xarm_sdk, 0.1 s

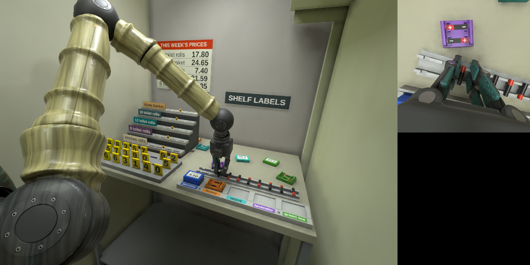R 423 -656 875, 20 -16 -97, -62 -78 0, 22. Camera -212 -368 1249, 92 -26 -30, -26 -96 4
arm.set_servo_cartesian([422.8, -655.8, 875.0, -179.7, -14.9, -38.6])
arm.set_gripper_position(168)

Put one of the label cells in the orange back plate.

arm.set_servo_cartesian([422.0, -655.8, 874.7, -180.2, -15.0, -38.5])
arm.set_gripper_position(1)
